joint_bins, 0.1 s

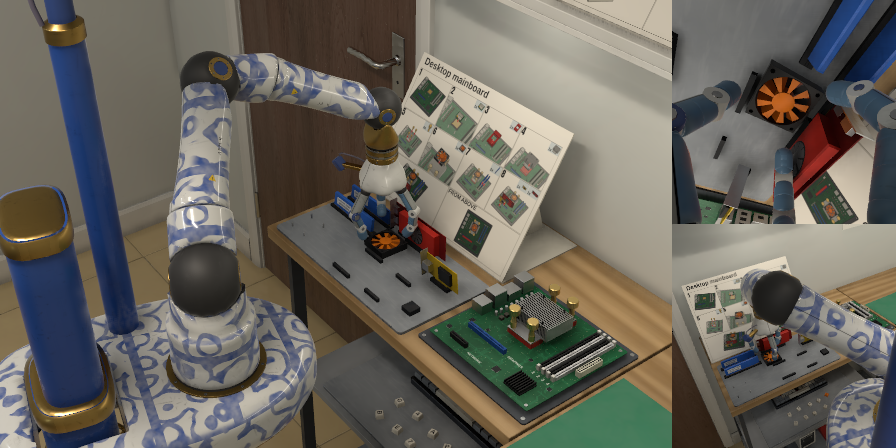R joints -76 54 -63 98 54 64 -16, 462 276 57, 1 0 -100, 98 21 1, 77, tips 0 -47 147, 40 23 147, -40 23 147. Torso joints 538. Base. Camera -156 -1246 1212, 27 77 -57, 94 -35 -4

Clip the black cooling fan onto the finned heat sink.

130 129 131 129 130 126 127 139 128 128 128 128 128 128 128 128 128 128 128 128 128
